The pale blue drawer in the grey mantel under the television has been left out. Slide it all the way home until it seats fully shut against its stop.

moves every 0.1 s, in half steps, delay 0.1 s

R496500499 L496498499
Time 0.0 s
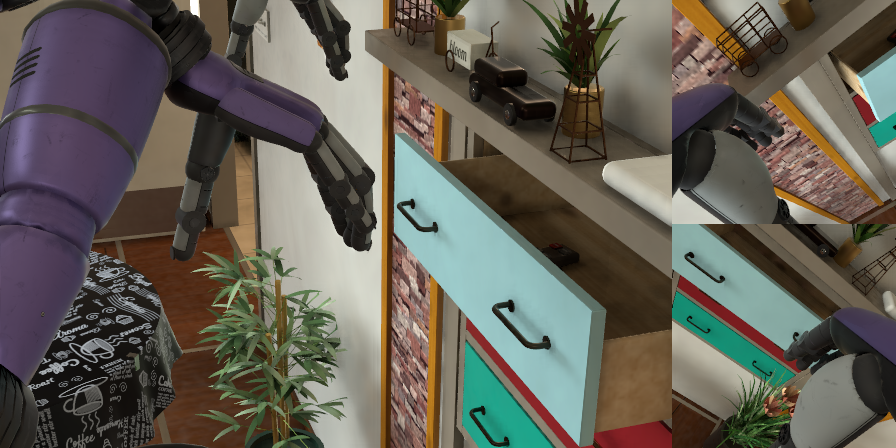C523 R480623538500600500596500528168t526482716i537682718m507683719r478684713l451681680e417613428 L477617701500600500404500472168t526518716i537318718m507317719r478316713l451319680e342581752

R502508508501500498500
R510526520502498493500
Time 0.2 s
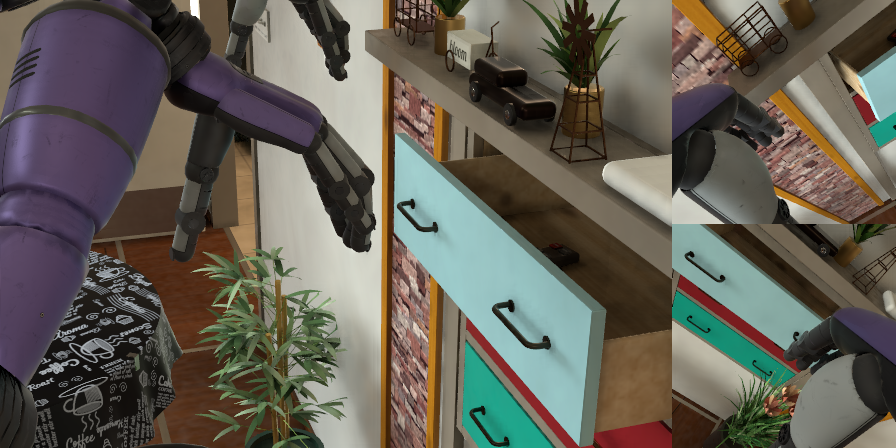C523 R480623538500600500596500528168t526481716i537682718m507683719r478684713l451681680e417613427 L477617701500600500404500472168t526518716i537318718m507317719r478316713l451319680e342581752

R517548537504496491500
R525564549506494486500
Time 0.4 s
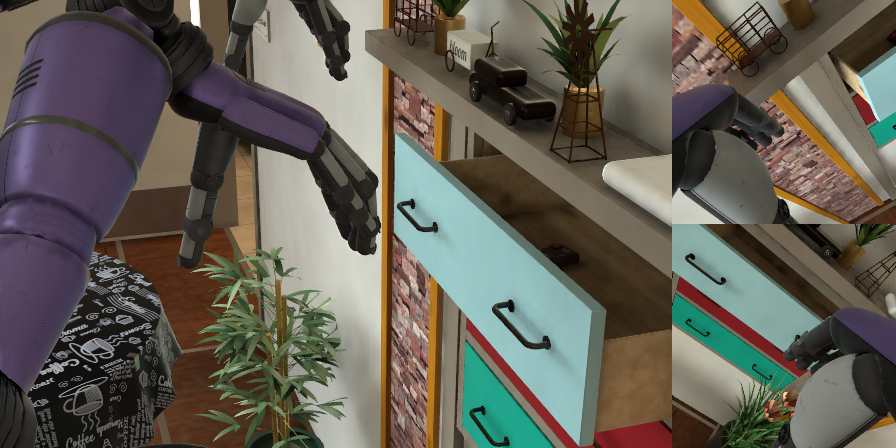C523 R483629542504600501596496529168t526481716i537682718m507683719r478684713l451681680e417616428 L477617701500600500404500472168t526518716i537318718m507317719r478316713l451319680e342581752

R529572556508494483500
R531574556508494483500
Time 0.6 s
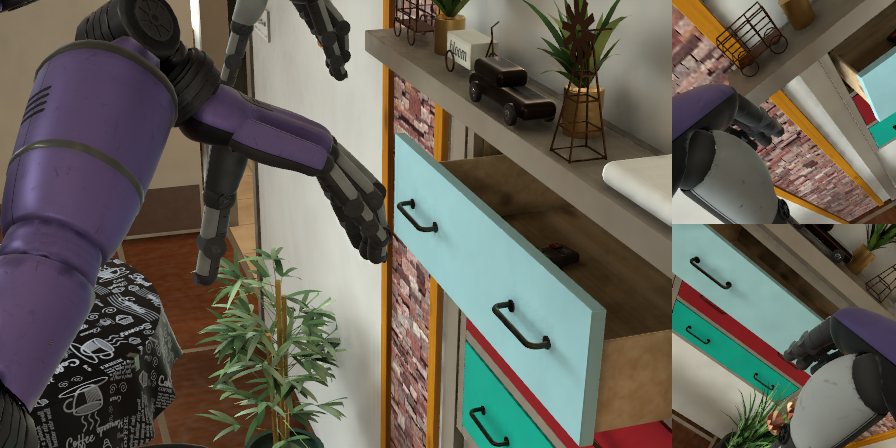C523 R487637548510600503594490531168t526481716i537682718m507683719r478684713l451681680e416621429 L477617701500600500404500472168t526518716i537318718m507317719r478316713l451319680e342581752

R533572557509494483500
R535570556509494481500
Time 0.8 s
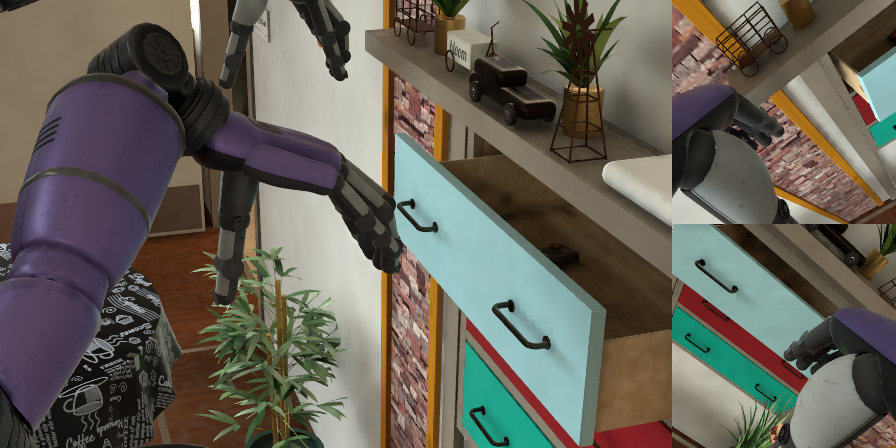C523 R491645555515599505593484533168t526481716i537682718m507683719r478684713l451681680e416626430 L477617701500600500404500472168t526518716i537318718m507317719r478316713l451319680e342581752

R539568555509494481500e498568528
R542568557511494480500 L496498499
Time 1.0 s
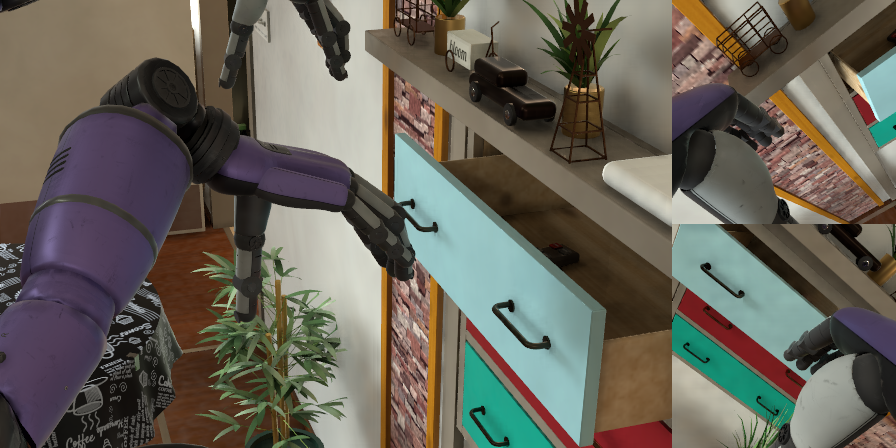C523 R496652561521598507591478535168t526481716i537682718m507683719r478684713l451681680e416632432 L477617701500600500404500472168t526518716i537318718m507317719r478316713l451319680e342581752

R547564555511494480500
R555558553511496480500
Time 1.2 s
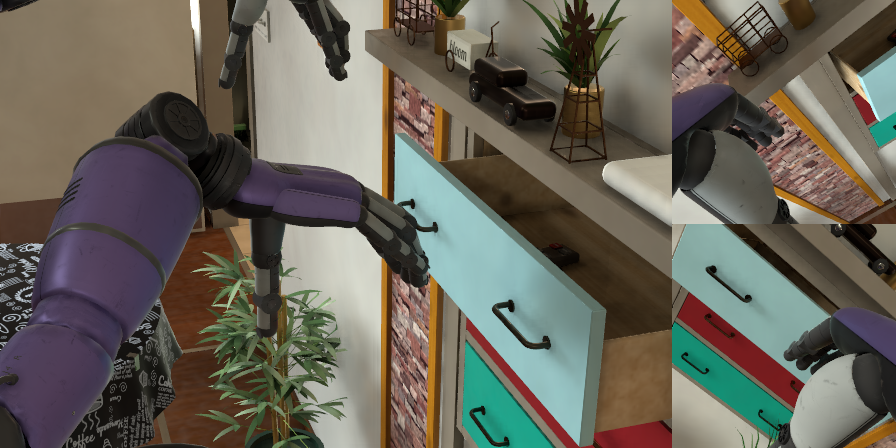C523 R501658566525596509589473537168t526481716i537682718m507683719r478684713l451681680e416635434 L477617701500600500404500472168t526518716i537318718m507317719r478316713l451319680e342581752

R559546545511496482500
R559532539509496483500
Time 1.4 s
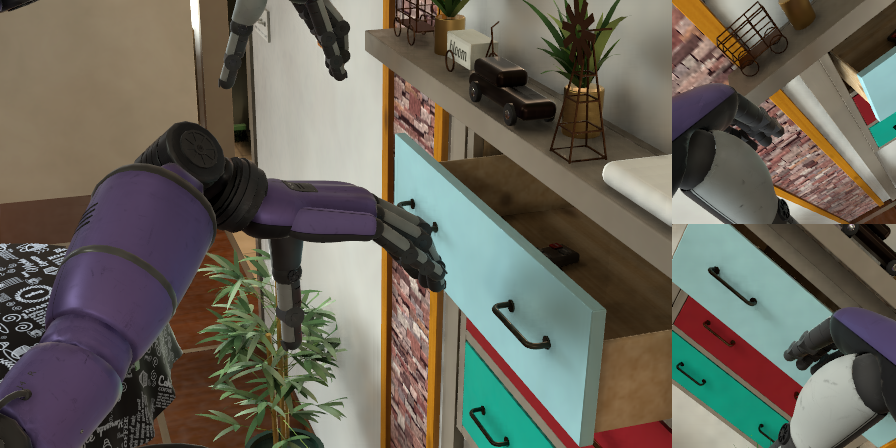C523 R510665573531594513586466538168t526481716i537682718m507683719r478684713l451681680e416642438 L477617701500600500404500472168t526518716i537318718m507317719r478316713l451319680e342581752

R555516525508496485500
R547504518
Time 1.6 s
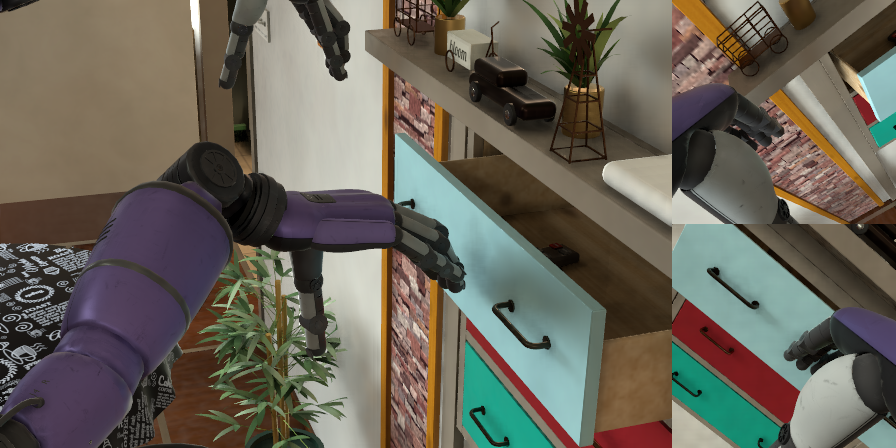C523 R517668576534593515584463539168t526481716i537682718m507683719r478684713l451681680e416643440 L477617701500600500404500472168t526518716i537318718m507317719r478316713l451319680e342581752

R536496510
R526494509
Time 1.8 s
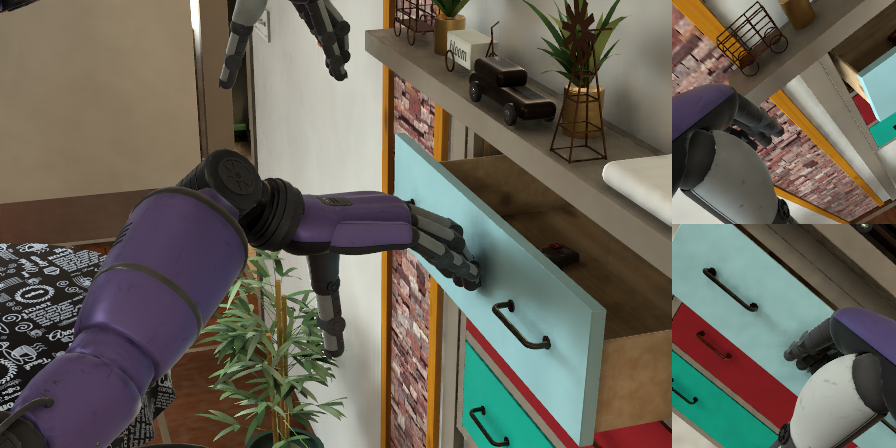C523 R521668578535592515584462539168t526481716i537682718m507682720r478683713l451681680e417643442 L477617701500600500404500472168t526518716i537318718m507317719r478316713l451319680e342581752

R518496505
hold
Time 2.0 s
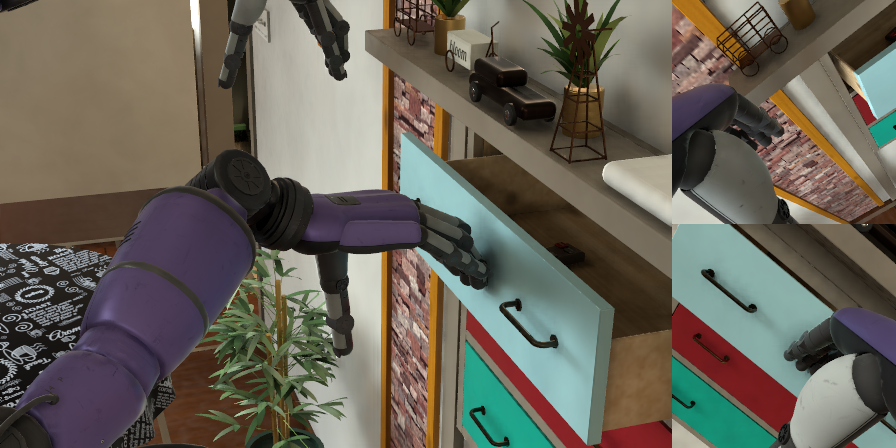C523 R523667578536592516584461538168t526481716i537682718m507681720r478682713l451681680e417643443 L477617701500600500404500472168t526518716i537318718m507317719r478316713l451319680e342581752

Rm500503499r500503499
hold
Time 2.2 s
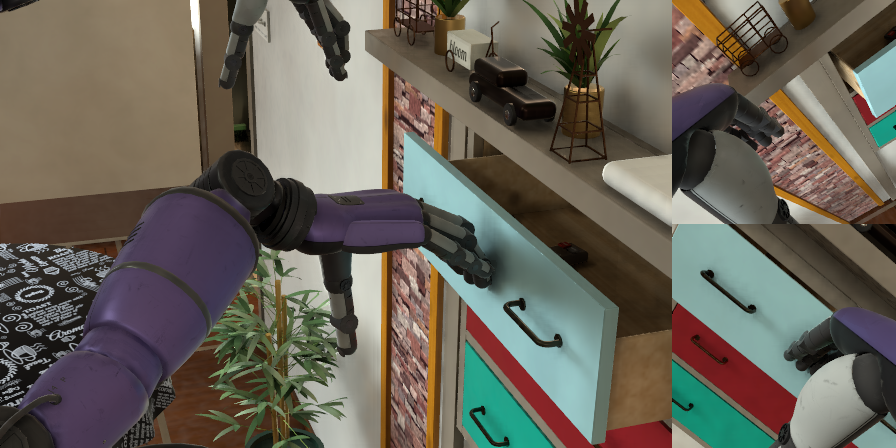C523 R524667578536592516583460538168t526481716i537682718m507682719r478683713l451681680e417644443 L477617701500600500404500472168t526518716i537318718m507317719r478316713l451319680e342581752

Rm500503500
R507498504
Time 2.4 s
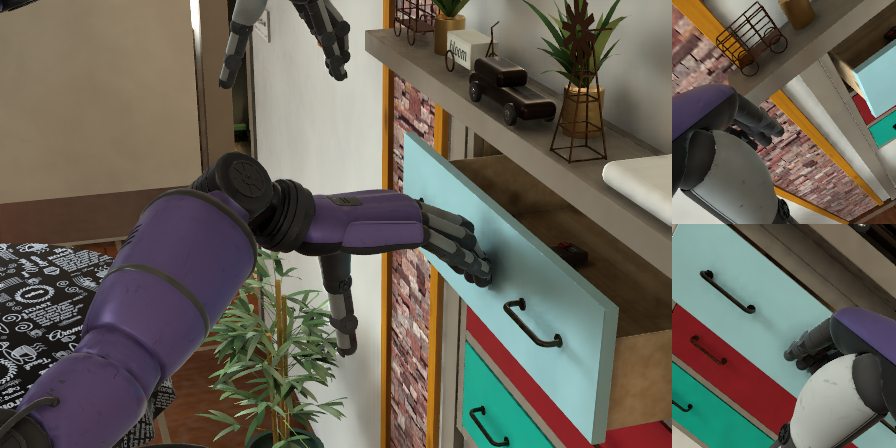C523 R524667578537591517583460538168t526482716i537682718m507683719r478684713l451681680e417644443 L477617701500600500404500472168t526518716i537318718m507317719r478316713l451319680e342581752

R523498508
R541498513m499502499r499503500
